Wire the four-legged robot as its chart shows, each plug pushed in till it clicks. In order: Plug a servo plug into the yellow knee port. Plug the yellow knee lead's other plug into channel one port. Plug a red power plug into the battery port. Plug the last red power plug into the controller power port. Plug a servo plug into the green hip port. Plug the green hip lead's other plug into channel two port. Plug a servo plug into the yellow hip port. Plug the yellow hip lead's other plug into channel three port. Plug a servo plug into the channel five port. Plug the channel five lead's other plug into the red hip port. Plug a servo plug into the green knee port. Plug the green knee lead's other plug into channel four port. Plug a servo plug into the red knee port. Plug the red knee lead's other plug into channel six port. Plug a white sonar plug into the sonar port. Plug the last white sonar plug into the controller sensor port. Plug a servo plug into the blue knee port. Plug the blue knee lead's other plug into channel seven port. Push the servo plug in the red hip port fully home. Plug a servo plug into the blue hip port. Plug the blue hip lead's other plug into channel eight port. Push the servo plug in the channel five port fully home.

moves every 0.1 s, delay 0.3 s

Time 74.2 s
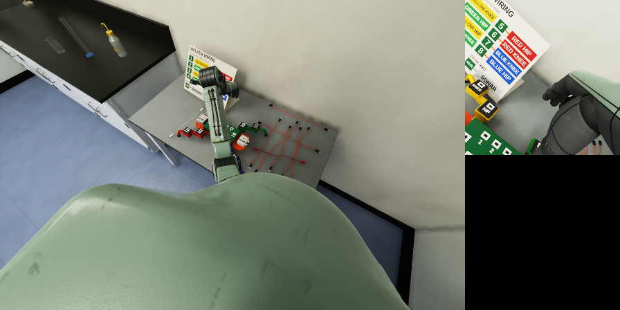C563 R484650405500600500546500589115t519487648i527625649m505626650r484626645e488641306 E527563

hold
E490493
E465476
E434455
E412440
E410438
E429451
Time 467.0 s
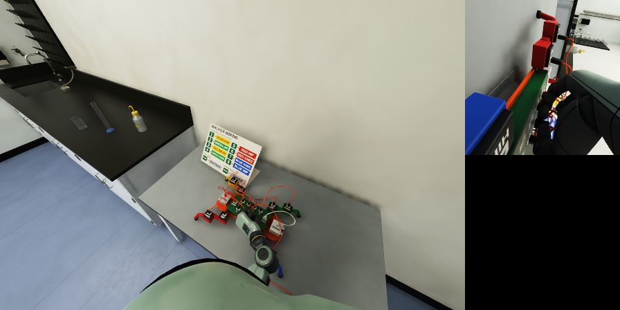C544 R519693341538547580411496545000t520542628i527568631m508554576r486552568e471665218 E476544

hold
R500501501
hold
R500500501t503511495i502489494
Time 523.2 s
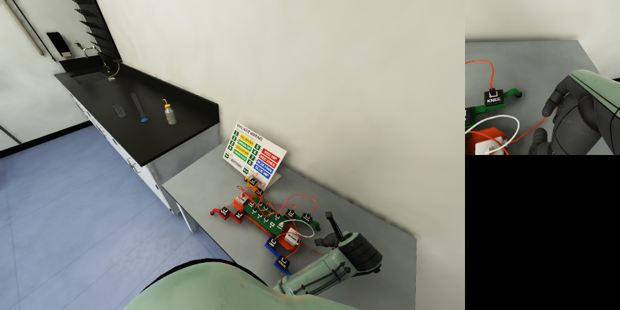C544 R589674301471592525596526512011t522535629i523578631m508553589r486548579e514666251 E476544

R516511500497530498500
R515512500497530497500
R514513500498530496500
R513514500499530496500
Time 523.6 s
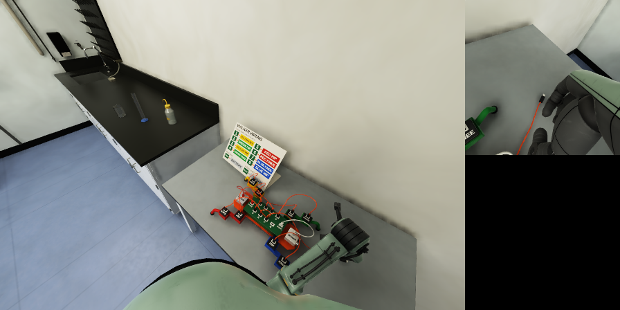C544 R597677301484594531590526466011t522535629i523578631m508553589r486548579e515665255 E476544

R512516500499530495500
R511517501499530494500
R510518501499530493500
R509519501500529492500
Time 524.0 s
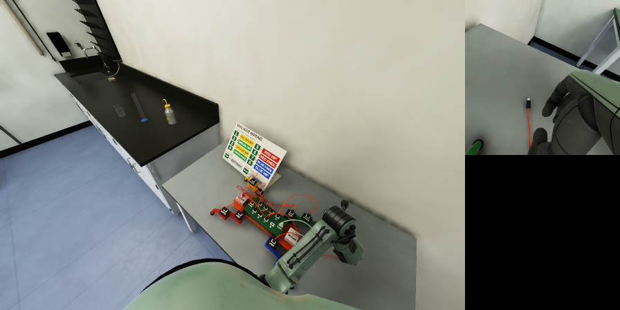C544 R604683300504595532566522428011t522535629i523578631m508553589r486548579e517664259 E476544

R509520501500529490500
R509522501499529490500
R509521502498528490500
R509520502497525490500
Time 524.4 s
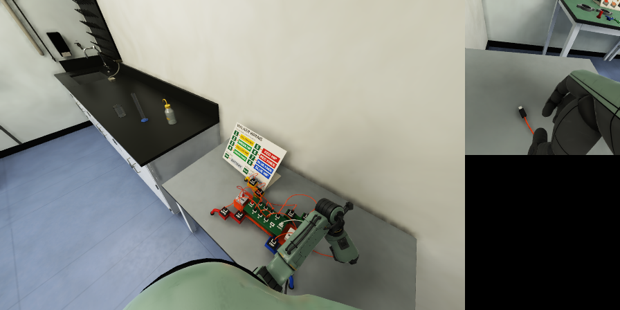C544 R610691300527593524529516406011t522535629i523578631m508553589r486548579e519662264 E476544

R509519501496523491500
R508518500496518495500
R507516501496512500500
R507515501495510503500
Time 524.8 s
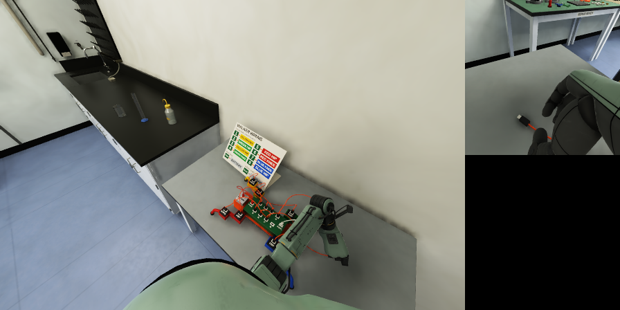C544 R615700300547588505490511401011t522535629i523578631m508553589r486548579e524658271 E476544

R506511500496507503500
R503505500499503502500
hold
R499499499500500500500
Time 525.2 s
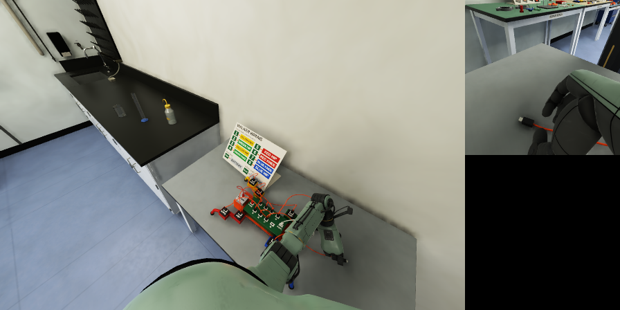C544 R619707300549586487468504405011t522535629i523578631m508553589r486548579e534650280 E476544

hold
hold
R504504495
R508507489500501500500
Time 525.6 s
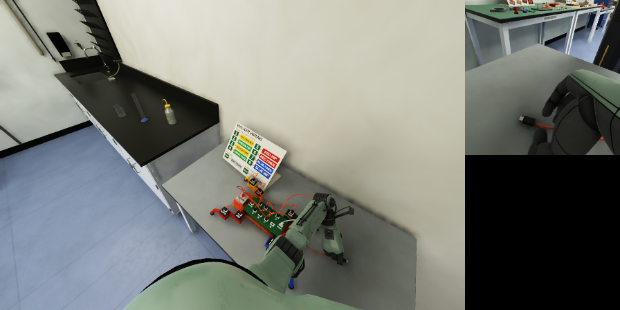C544 R620709300548587485465503406011t522535629i523578631m508553589r486548579e536648282 E476544

R510510486
R510512488501501500500
R507513492
R503513496500501500500
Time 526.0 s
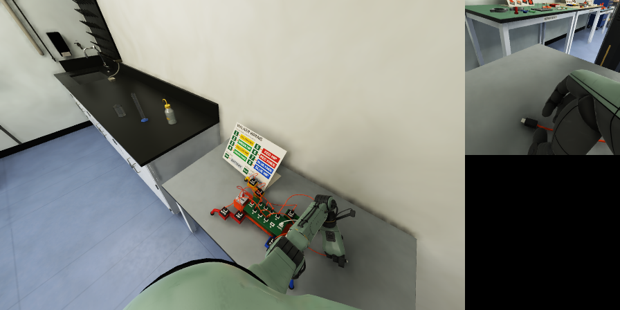C544 R621710297548587484465502407011t522535629i523578631m508553589r486548579e537647281 E476544

R500511498
R499508499
hold
R500502501t500498500
